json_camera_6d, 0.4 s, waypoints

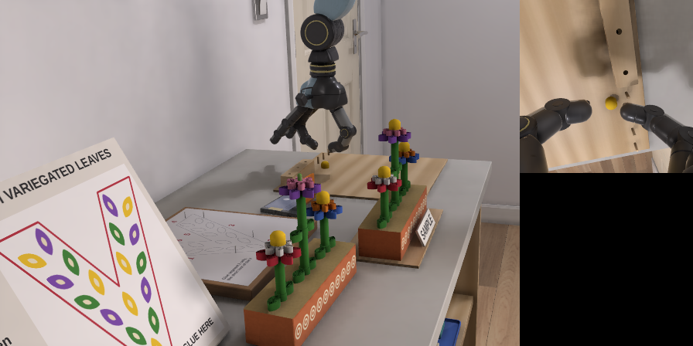R 151 -58 1465, 4 95 32, -76 -18 62, 32, tips 0 -29 158, 30 124 157, 0 27 161, -30 124 157. Camera 442, -7 -95 -29
{"arm": {"position": [0.151, -0.058, 1.465], "rotation": [-0.648, 0.263, -0.715, -0.761, -0.179, 0.623], "gripper": 0.032, "thumb": [0.000, -0.029, 0.158], "index": [0.030, 0.124, 0.157], "middle": [0.000, 0.027, 0.161], "ring": [-0.030, 0.124, 0.157]}}

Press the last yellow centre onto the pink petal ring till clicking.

{"arm": {"position": [0.156, -0.040, 1.499], "rotation": [-0.701, 0.253, -0.667, -0.713, -0.207, 0.670], "gripper": 0.033, "thumb": [0.000, -0.029, 0.158], "index": [0.030, 0.124, 0.158], "middle": [0.000, 0.027, 0.160], "ring": [-0.030, 0.123, 0.158]}}
